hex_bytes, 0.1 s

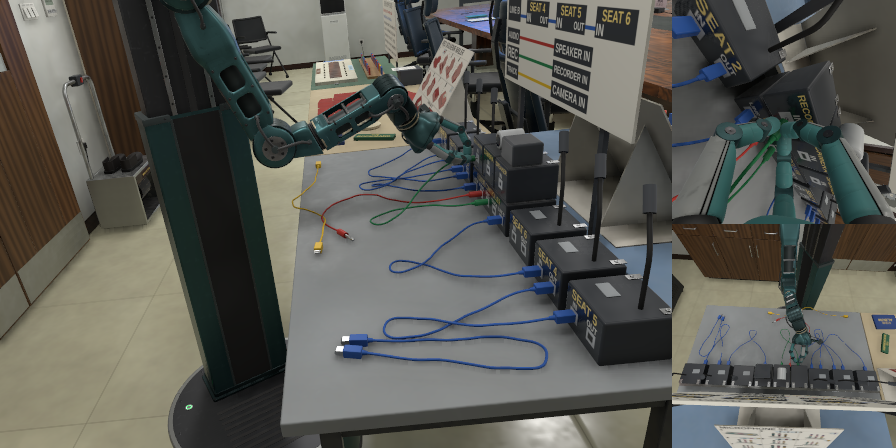R 260 394 1149, 84 54 -5, 31 -55 -77, 5, tips 0 -14 152, 3 2 148, -12 7 151. Base. Camera 508, -4 43 90, 99 10 0

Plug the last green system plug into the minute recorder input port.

7FB80780484B82388FFFF8007F380C80080080080080080C800800800
